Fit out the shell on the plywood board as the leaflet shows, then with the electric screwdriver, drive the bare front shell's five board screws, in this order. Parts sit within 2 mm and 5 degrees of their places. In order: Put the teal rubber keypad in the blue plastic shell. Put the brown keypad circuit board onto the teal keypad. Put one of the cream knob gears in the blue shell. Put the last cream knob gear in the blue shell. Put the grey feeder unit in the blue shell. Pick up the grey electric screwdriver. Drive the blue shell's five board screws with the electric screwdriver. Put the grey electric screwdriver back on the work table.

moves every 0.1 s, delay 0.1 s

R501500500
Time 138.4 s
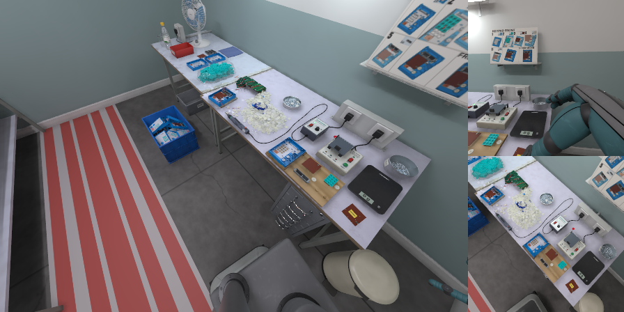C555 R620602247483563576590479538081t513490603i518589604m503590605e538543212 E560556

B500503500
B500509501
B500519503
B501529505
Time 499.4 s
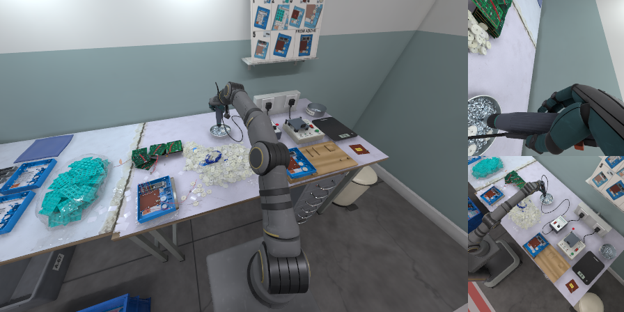C545 R480599433512582557409487538032t513514605i520559606m506559606e522576325 E483545

hold
hold
hold
hold
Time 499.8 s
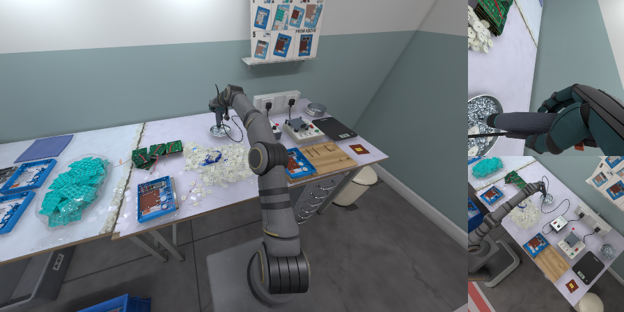C545 R479601434512582557409487538032t513514605i520559606m506559606e522577325 E483545

hold
hold
R501497499
hold
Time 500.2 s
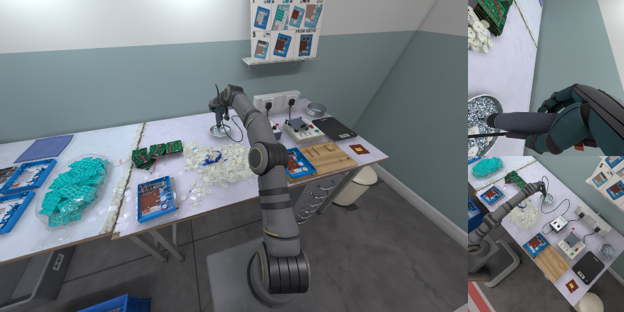C545 R479601434512582557409487538032t513514605i520559606m506559606e522577325 E483545

hold
hold
hold
hold
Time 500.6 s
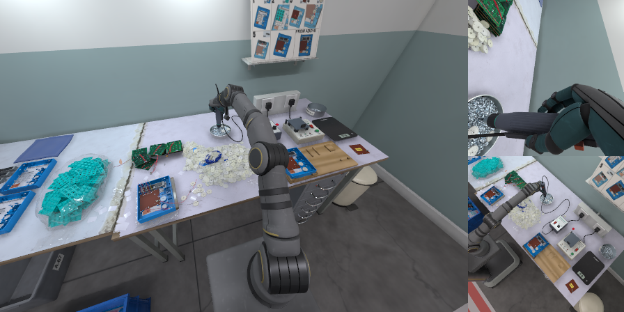C545 R479601433512582557409487538032t513514605i520559606m506559606e522577325 E483545

hold
hold
hold
hold
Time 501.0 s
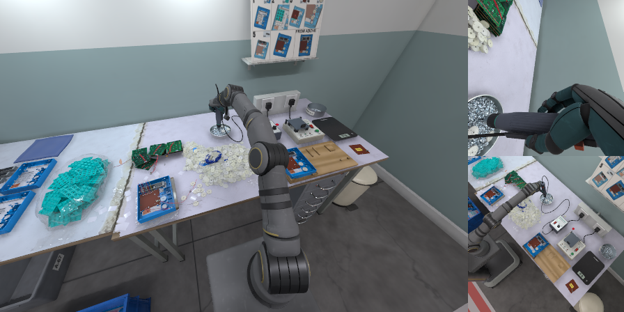C545 R479601433512582557409487538032t513514605i520559606m506559606e522577325 E483545

hold
hold
hold
hold
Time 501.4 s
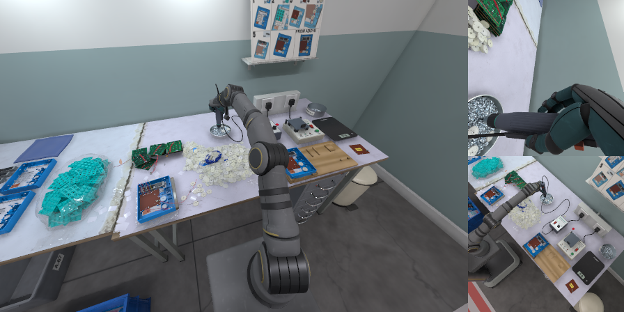C545 R479601433512582557409487538032t513514605i520559606m506559606e522577325 E483545

hold
hold
hold
hold
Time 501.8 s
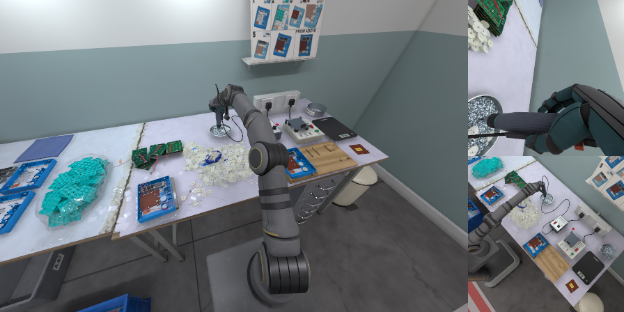C545 R479601433512582557409487538032t513514605i520559606m506559606e522577325 E483545

hold
hold
hold
hold
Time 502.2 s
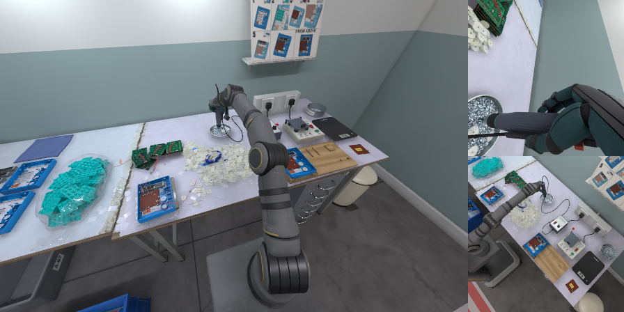C545 R479601433512582557409487538032t513514605i520559606m506559606e522577325 E483545

hold
hold
hold
hold
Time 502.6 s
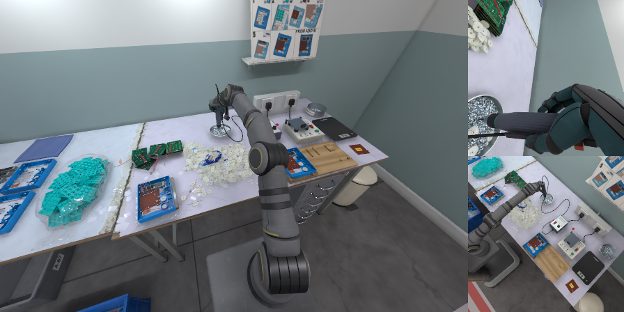C545 R479601433512582557409487538032t513514605i520559606m506559606e522577325 E483545

hold
hold
hold
hold
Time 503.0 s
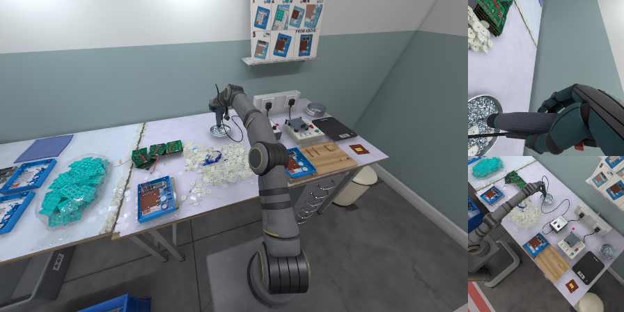C545 R479601433512582557409487538032t513514605i520559606m506559606e522577325 E483545

hold
hold
hold
hold
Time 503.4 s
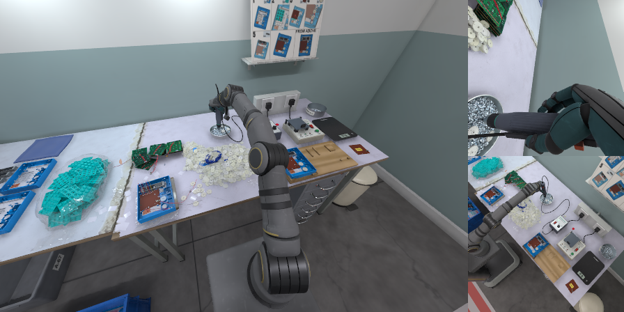C545 R479601433512582557409487538032t513514605i520559606m506559606e522577325 E483545

hold
hold
hold
hold
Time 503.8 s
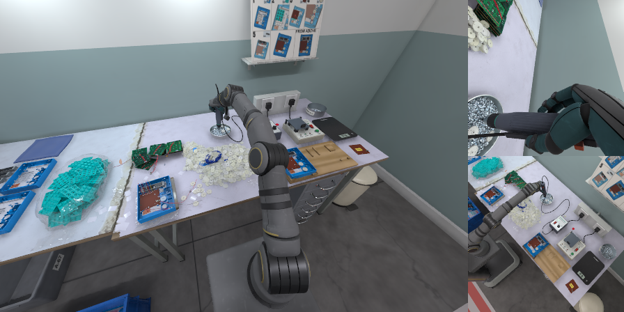C545 R479601433512582557409487538032t513514605i520559606m506559606e522577325 E483545

hold
R502489497t499514497i499492498m500493497
R504479493t500520495i499490497m500490496
R508471487t500521495
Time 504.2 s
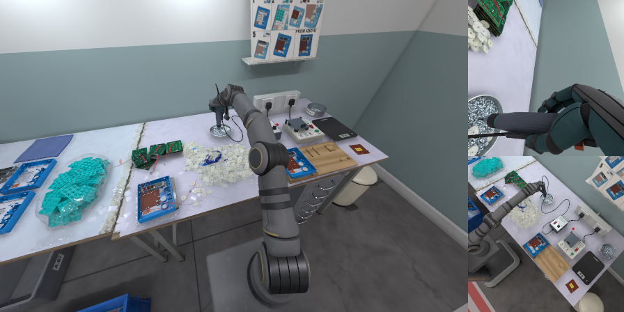C545 R480601433512582556409487538032t513514605i520559606m506559606e522577325 E483545

R512469482
R519467475i498490498m499490496
R525466469
R533468464499500500500
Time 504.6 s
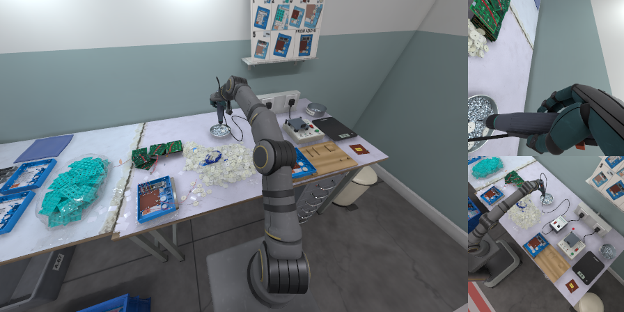C545 R483591428512581557409487538031t512515605i521558605m506558605e525570320 E483545

R539475462498500500500
R545483461497500499500
R550491461496500499500
R552496462496500499500
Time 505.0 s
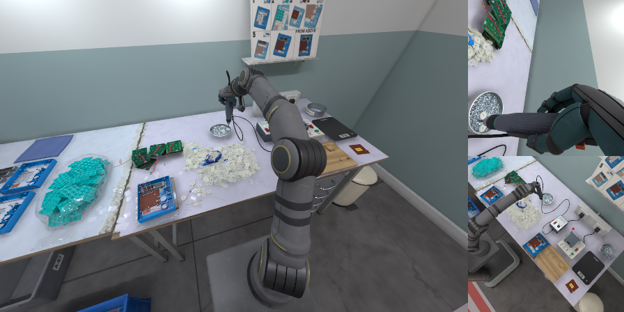C545 R495582415512582556409487539030t512515605i521558606m505558605e533558306 E483545

R553499462495500499500
R553499462495499499500
R554499463495499499500
R554499463496500499500
